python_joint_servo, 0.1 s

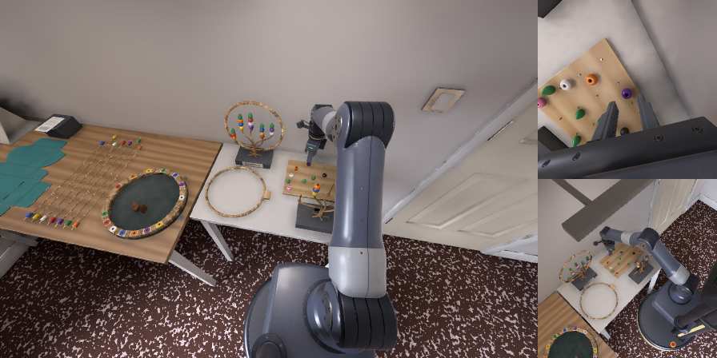R joints -10 59 57 0 65 114, 636 99 70, -1 0 -100, 97 -26 -1, 32. Torso joints 498. Base. Camera 14 168 714, 58 12 -81, 20 -98 0
arm.servo_j([-0.168, 1.026, 0.995, 0.006, 1.127, 1.995])
arm.gripper.move(0.032)
torso.move(0.498)
base.move(0.000, 0.000, 0.000)

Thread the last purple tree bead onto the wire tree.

arm.servo_j([-0.168, 1.031, 0.997, 0.006, 1.120, 1.996])
